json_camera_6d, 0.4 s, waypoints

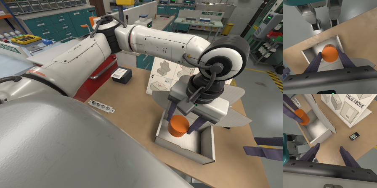R 386 175 327, -40 35 85, 89 -9 45, 88. L 142 111 362, 0 67 74, -79 -46 41, 69. Base. Head 37 48. Camera 506, 0 -67 -74
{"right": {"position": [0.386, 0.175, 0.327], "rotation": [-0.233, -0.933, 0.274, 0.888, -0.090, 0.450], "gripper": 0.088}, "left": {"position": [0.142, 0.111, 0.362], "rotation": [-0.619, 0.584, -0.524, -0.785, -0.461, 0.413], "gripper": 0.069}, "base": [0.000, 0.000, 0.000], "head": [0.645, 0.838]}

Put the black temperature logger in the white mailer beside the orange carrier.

{"right": {"position": [0.466, 0.165, 0.390], "rotation": [0.024, -0.834, 0.552, 0.970, 0.153, 0.189], "gripper": 0.088}, "left": {"position": [0.141, 0.111, 0.361], "rotation": [-0.622, 0.582, -0.525, -0.783, -0.463, 0.415], "gripper": 0.059}, "base": [0.000, 0.000, 0.000], "head": [0.645, 0.836]}
